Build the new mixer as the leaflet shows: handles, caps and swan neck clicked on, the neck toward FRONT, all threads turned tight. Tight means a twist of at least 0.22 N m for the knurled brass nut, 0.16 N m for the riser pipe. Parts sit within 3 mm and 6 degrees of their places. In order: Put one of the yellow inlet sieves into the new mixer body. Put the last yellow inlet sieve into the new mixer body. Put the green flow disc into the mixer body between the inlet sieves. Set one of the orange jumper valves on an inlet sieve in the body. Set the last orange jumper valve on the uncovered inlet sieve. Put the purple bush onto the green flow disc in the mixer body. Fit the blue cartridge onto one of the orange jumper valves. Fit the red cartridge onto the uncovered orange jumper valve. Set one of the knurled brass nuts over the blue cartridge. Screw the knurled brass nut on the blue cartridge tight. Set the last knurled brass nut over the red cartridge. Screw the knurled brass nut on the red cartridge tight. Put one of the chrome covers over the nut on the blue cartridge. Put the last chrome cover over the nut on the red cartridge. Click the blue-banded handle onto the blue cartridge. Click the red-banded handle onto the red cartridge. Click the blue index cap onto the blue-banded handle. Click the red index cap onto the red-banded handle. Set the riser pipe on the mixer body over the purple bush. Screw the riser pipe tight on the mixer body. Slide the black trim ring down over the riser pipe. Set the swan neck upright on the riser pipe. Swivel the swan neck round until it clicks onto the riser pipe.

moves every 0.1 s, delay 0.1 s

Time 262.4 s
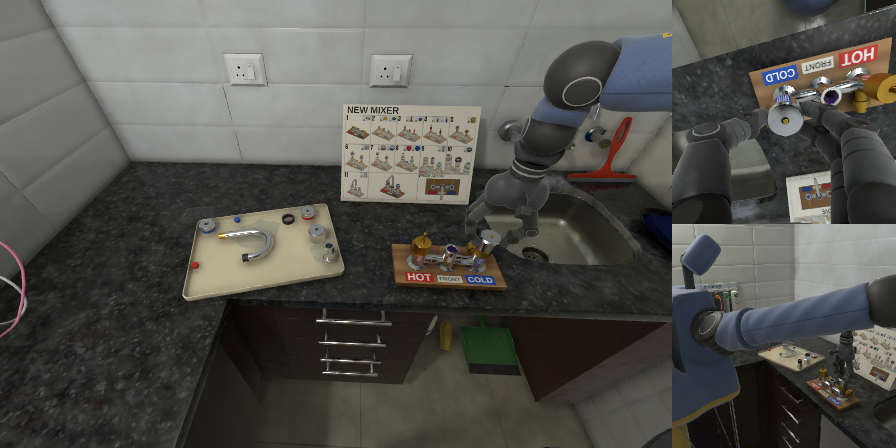C543 R587618369500600500405500532037t500469676i515530678m485528678e672507309 E494544

R499511498
R499509498
R499506498t500514496i500488497m500489497
R499503498t500505499i500496499m500496499
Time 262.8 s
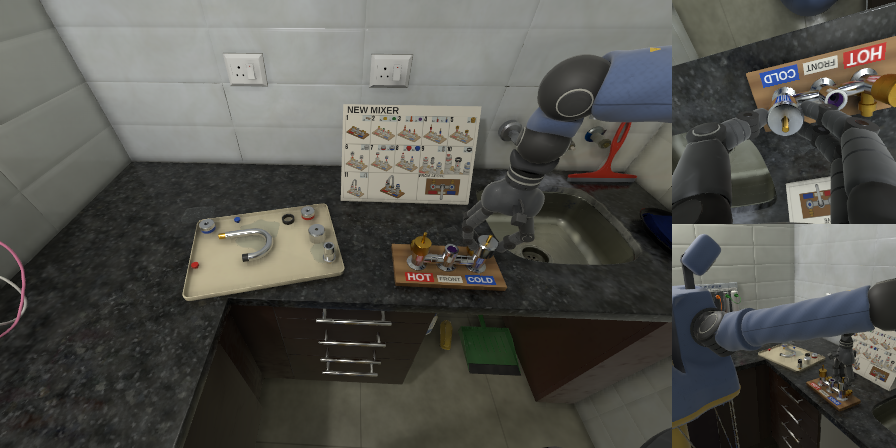C543 R587622369500600500405500532037t500469676i515530678m485528678e672509310 E494544

Rt500499500i500501500m500501500
Rt500498500i500502500m500502500
Rt500497500i500503500m500503500
Rt500496500i500504500m500504500
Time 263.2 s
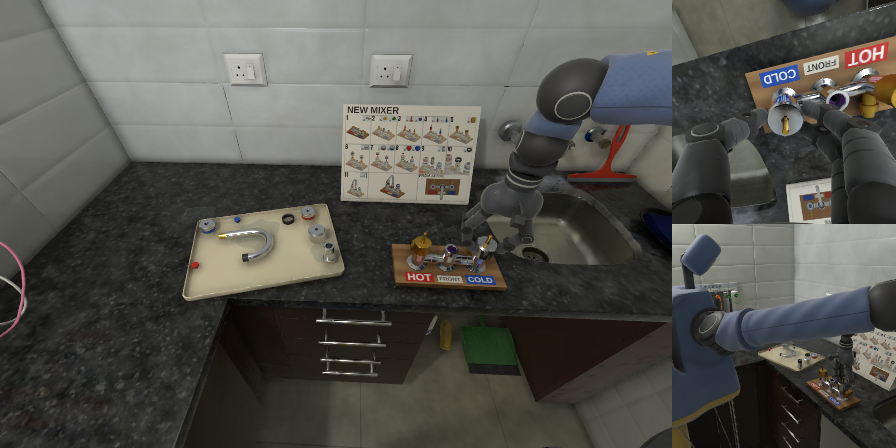C543 R587623369500600500405500532042t500467677i515532678m485531678e672509310 E494544

Rt500494500i500506500m500508500
Rt500496500i500504500
Rm500504500
hold
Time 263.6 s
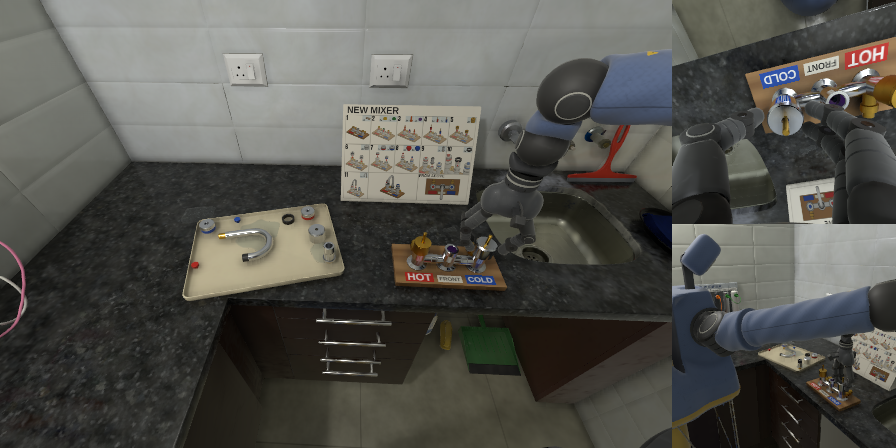C543 R587623369500600500405500532053t500462677i515537678m485537678e672509310 E494544

R499497499
R499493499
R499486499
R499475499e502492492
